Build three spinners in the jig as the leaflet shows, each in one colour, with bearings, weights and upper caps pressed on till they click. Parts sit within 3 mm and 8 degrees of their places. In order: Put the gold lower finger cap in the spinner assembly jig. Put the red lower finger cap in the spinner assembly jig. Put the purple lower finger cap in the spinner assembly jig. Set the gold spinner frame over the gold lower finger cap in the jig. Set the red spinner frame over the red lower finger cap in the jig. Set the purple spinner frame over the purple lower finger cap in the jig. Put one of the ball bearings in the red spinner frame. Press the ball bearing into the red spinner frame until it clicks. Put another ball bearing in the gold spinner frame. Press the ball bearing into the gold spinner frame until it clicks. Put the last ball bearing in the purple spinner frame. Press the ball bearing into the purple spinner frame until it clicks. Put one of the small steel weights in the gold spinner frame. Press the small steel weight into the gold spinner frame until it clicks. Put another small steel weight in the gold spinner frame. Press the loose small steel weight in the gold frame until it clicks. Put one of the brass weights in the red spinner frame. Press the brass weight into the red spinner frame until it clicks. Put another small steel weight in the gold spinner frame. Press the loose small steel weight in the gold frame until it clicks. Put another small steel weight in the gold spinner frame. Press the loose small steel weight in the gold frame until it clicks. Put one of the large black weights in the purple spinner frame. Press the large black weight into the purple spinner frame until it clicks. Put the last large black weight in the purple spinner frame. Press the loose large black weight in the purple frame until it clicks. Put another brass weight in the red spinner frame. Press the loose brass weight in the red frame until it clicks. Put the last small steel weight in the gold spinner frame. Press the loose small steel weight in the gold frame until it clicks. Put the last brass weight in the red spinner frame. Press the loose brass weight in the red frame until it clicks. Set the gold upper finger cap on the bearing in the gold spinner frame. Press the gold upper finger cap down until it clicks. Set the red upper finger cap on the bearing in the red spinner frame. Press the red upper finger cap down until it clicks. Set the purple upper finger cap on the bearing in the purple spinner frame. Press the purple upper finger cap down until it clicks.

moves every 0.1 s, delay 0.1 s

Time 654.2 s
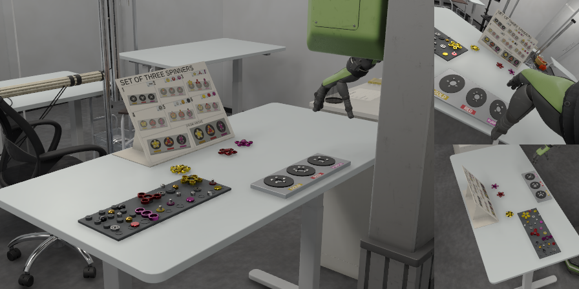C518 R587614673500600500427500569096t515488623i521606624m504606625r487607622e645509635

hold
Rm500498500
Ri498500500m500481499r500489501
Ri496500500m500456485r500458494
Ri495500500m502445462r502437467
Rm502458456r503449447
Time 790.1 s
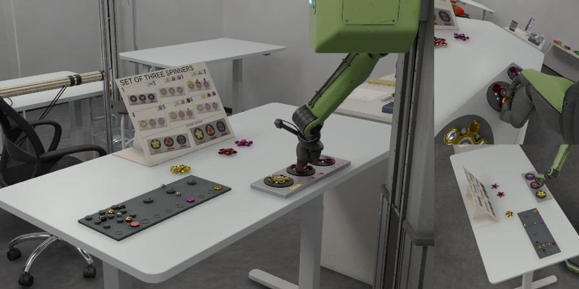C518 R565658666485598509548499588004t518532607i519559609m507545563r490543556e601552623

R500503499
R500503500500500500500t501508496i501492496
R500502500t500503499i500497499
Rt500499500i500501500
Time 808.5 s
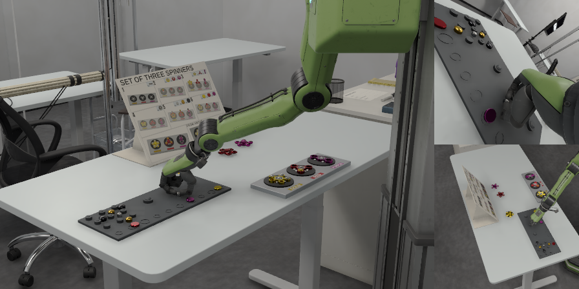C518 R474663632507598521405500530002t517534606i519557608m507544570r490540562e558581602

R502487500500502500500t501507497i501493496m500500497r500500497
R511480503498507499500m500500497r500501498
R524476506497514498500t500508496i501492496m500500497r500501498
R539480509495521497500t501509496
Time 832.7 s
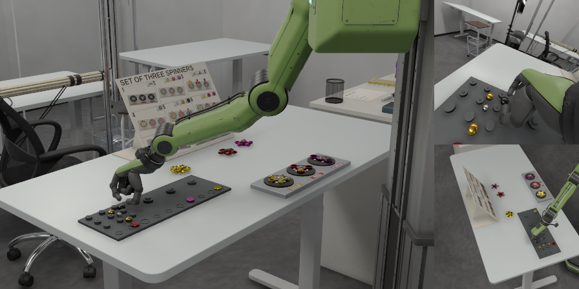C518 R440660609483597481426500567012t517527606i517566608m507544574r490540566e531580589

R497501503
R497503503
R498505502500500500500
R498506501
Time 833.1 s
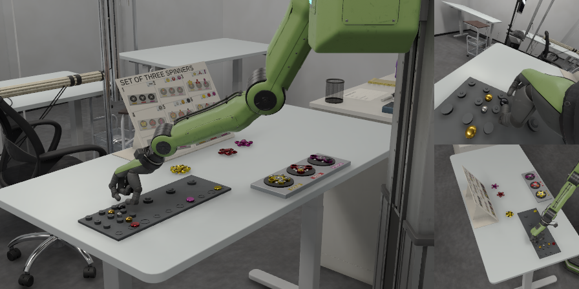C518 R439660610483597481426500567012t517527606i517566608m507544574r490540566e529579589

R499508501t500504500i500495500
R500507500t500505500i501495500
R500503500i501495500
Ri501495500
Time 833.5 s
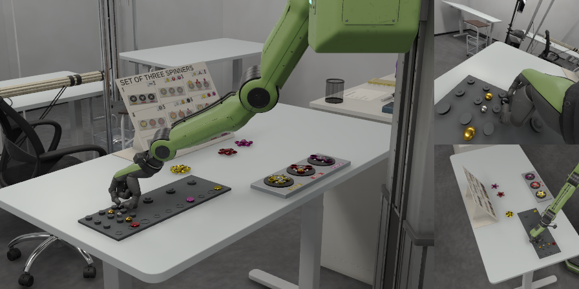C518 R438663611483597481426500567008t517530606i518563608m507544574r490540566e525578589

Rt500498500i500499499
Rt500501499i500497498m500500499r500500498
Rt500502498m500500497r500500497
Rt500504498i500496498
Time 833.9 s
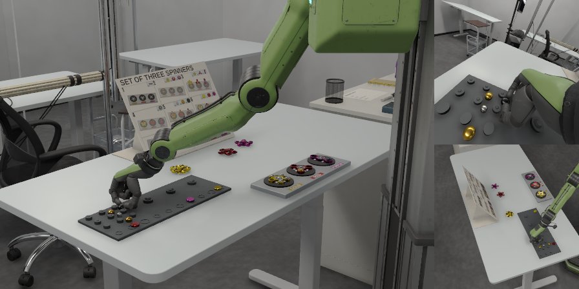C518 R438663611483597481426500567007t517530606i518560607m507544573r490540565e525578589

Rm500500497r500500497
Ri501495498m500500497r500500497
R500497500t500504498i501494498m500500497
R501492500t500505498m500500497r500501497
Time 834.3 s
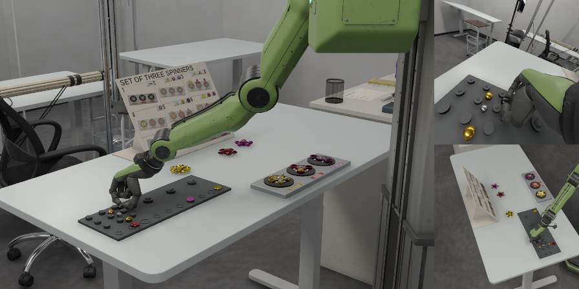C518 R438663611483597481426500567006t518531606i518561608m507544569r490540561e525578589

R503484502500502500500t500506497i501492497m500500497
R509478506500504500500t501507496
R525478515499508500500t501508496i502491496m500501498r500501498
R541482525498512499500
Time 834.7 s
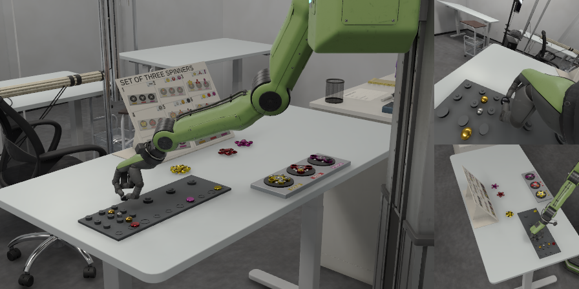C518 R441656613482597482429500570006t518531607i518561608m507544566r490541559e533580591

R549488529498514499500t500509496i502490495m500501499
R550491530498514500500
R550493531499513500500t500510495i501489494m500500498r500501499
R549495531500512500500
